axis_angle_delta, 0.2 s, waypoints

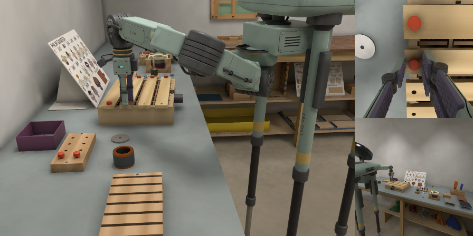R 637 -139 98, 0 -1 -100, -33 -94 1, 26. Base. Camera 794 921 455, -28 -88 -38, -95 31 -1

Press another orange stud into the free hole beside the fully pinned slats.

position: 0.1 0.1 1.6; rotation: 0.26 0.74 0.63 0.7
base: 0.0 -0.1 0.0
